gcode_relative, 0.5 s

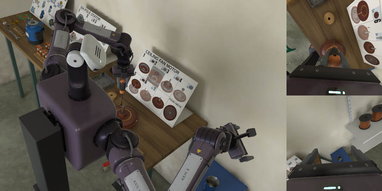R 464 -461 426, 81 -9 -57, -34 -88 -33, 110. L 465 259 208, -2 -3 -100, 87 -50 0, 31. Base. Camera -334 -700 1266, 53 52 -67, 75 -65 9

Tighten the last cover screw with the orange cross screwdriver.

T1 G91 G1 X0.1 Y-0.3 Z-0.1
T2 G91 G1 X-1.0 Y1.7 Z0.0 A0.1 B0.2 C-57.4 S21.9
